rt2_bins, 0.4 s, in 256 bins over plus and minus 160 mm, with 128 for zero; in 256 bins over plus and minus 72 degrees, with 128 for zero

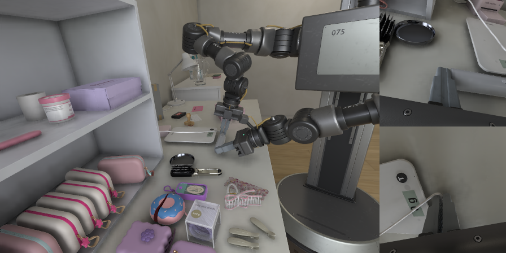R 360 -386 27, 13 -23 -97, -40 88 -26, 3. L 497 -319 24, 34 -84 -42, -93 -37 0, 0. Camera 995 17 368, -67 -64 -38, -65 75 -10

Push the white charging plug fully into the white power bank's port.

0 127 127 128 128 128 128 255 128 128 128 128 128 128 255
